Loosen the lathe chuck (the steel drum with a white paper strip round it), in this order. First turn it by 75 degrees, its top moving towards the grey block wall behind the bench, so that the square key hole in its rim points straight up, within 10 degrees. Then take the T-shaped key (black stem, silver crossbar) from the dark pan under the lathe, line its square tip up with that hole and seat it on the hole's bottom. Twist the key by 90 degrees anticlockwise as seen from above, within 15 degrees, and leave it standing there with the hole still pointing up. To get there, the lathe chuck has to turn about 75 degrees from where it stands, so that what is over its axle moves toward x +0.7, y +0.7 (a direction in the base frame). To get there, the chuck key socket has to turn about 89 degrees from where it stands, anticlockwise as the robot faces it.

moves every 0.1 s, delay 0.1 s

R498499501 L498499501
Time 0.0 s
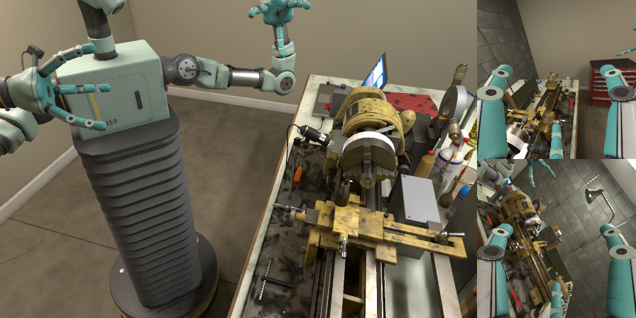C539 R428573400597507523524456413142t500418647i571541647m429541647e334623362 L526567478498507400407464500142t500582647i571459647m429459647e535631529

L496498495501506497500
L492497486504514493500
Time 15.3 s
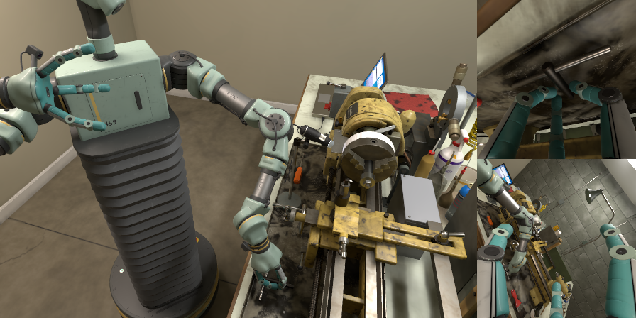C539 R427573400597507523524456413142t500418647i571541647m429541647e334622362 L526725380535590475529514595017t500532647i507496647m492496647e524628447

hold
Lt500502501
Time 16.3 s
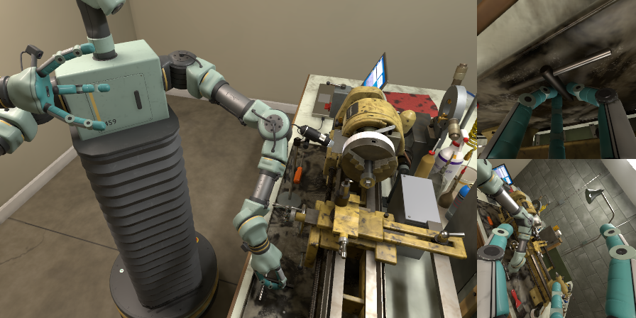C539 R427573400597507523524456413142t500418647i571541647m429541647e334623362 L526726381536590476529514595011t500526646i506497648m493497648e523628447

Lt500482492i474514480m526514480
Lt500471484i463520463m536520463
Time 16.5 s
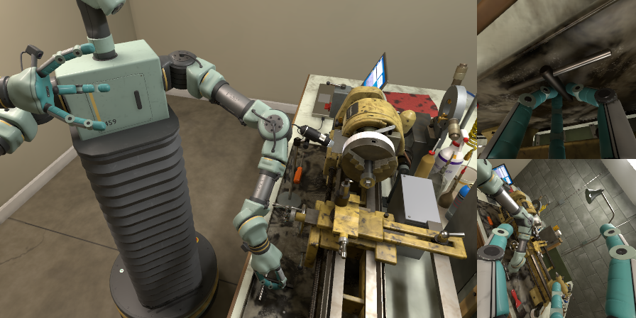C539 R427573400597507523524456413142t500418647i571541647m429541647e334623362 L526726381536590476529514595008t500524645i505498647m495499647e523629447

Lt500469482i461521458m538520458
Lm538520459
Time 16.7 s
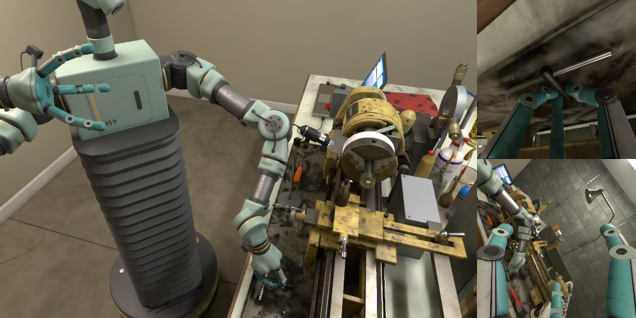C539 R427573400597507523524456413142t500418647i571541647m429541647e334623362 L526726380535590476529514595006t500523644i504499646m495499646e523629447

hold
L498501501
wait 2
L497490501
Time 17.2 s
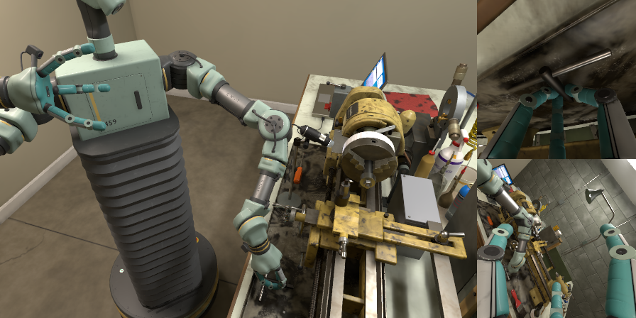C539 R427573400597507523524456413142t500418647i571541647m429541647e334623362 L526726380535590475529514594006t500523644i504499646m495499646e524629447

L496478502501501500500
L495460502505505496500t500473485i464520462m536519463
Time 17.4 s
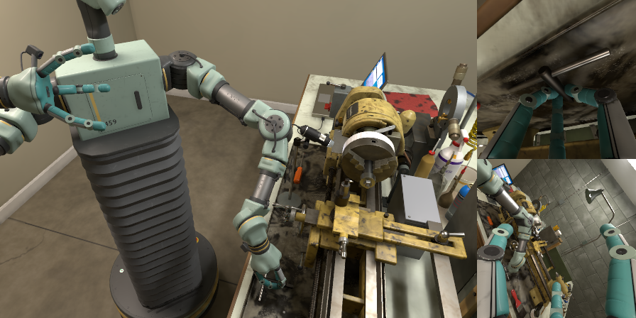C539 R427573400597507523524456413142t500418647i571541647m429541647e334623362 L525724380535590476530514594006t500523644i505498647m495499646e524627447

L494448504510509493500i463520461m537519462
L492438505515513490500t500475487i466519466m534518467e496452485
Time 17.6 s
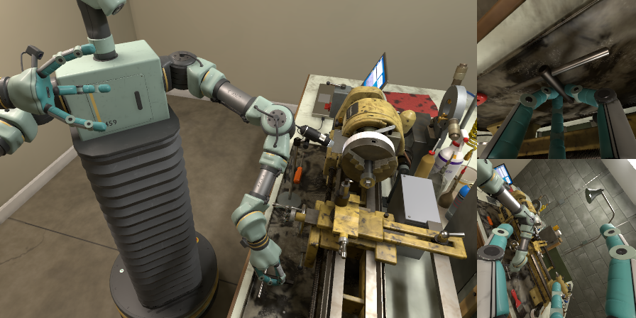C539 R427573400597507523524456413142t500418647i571541647m429541647e334622362 L525716381537590478535508593006t500523644i505498647m495499646e525621447

L493434506518516488500t500472485i463520461m537519462e492449482
L495432508520517487500t500471483i462521458m538520459e493456488
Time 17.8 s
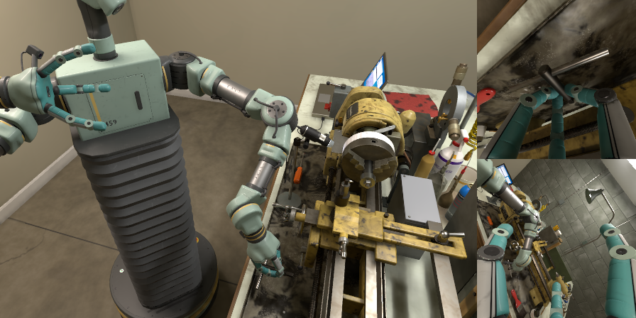C539 R427573400597507523524456413142t500418647i571541647m429541647e334622362 L523705382542589483543497590006t500523644i505498647m495499646e524612444

L498433510521518487500e494461493
L502433513522518488500i462521459
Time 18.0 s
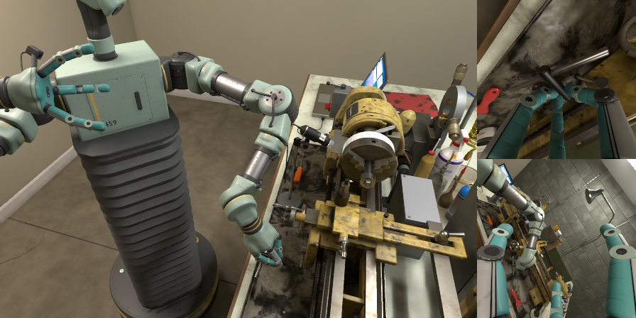C539 R427573400597507523524456413142t500418647i571541647m429541647e334622362 L523693384547588489552482584006t500523644i504498647m495499646e524605443

L507434516522519489500
L511435520523519490500
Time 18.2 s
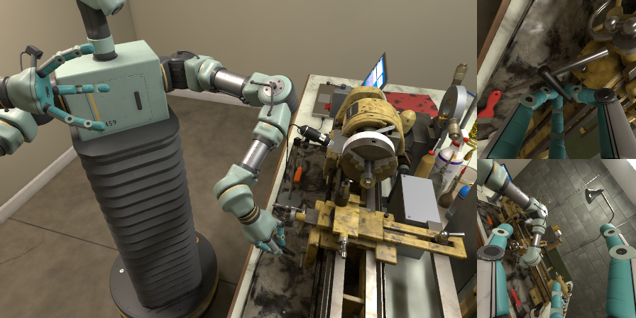C539 R427573400597507523524456413142t500418647i571541647m429541647e334623362 L524682386552585495559468574005t500522644i504498647m495499646e523597443

L514436522523520490500
L518438524524520491500
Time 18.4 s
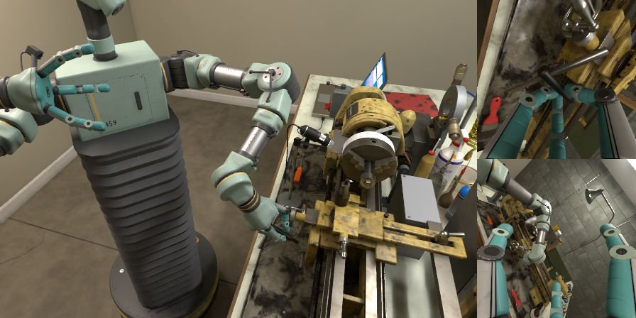C539 R427573400597507523524456413142t500418647i571541647m429541647e334622362 L527671390557582500565455561005t500522644i504498647m495499646e523589445

L521441526524520492500
L525444529524520493500
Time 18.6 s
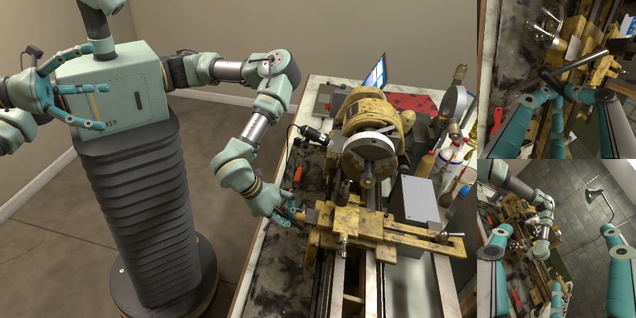C539 R427573400597507523524456413142t500418647i571541647m429541647e334622362 L530660394561579504569444546005t500522644i504498647m495499646e523582448

L527446530524520493500
L530449532523520494500
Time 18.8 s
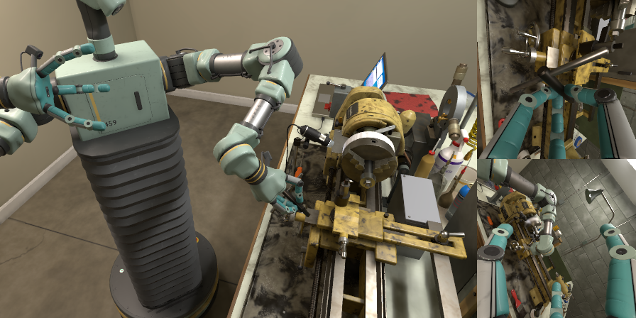C539 R427573400597507523524456413142t500418647i571541647m429541647e334623362 L535651399565576507572436528005t500522644i504498647m495499646e524576453

L532452533524520495500t500472484
L534456534524520496500
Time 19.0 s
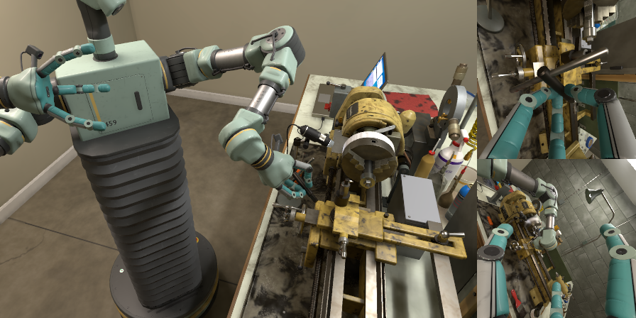C539 R427573400597507523524456413142t500418647i571541647m429541647e334623362 L541642405568573509572431510005t500522644i504498647m495499646e526572460

L535459535524521496500
L537462535523521496500
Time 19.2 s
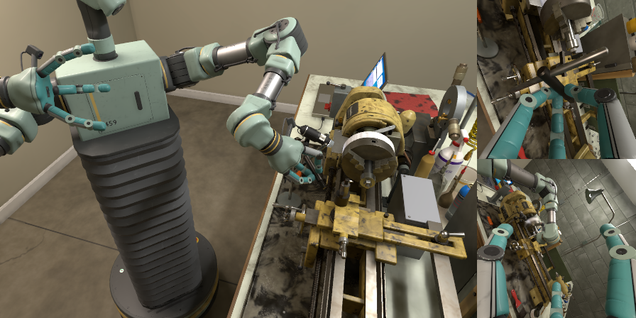C539 R427573400597507523524456413142t500418647i571541647m429541647e334623362 L547635411571570511570430490005t500522644i504498647m495499646e529570467

L538466535523521496500
L538469535523521496500
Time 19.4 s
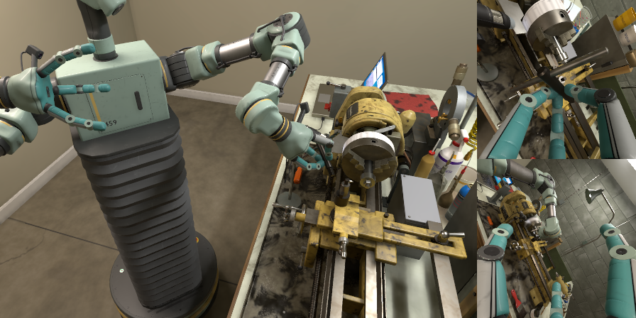C539 R427573400597507523524456413142t500418647i571541647m429541647e334623362 L554629417574567510566431471005t500522644i504498647m495499646e532570476

L538473534523521496500
L538477534523521496500
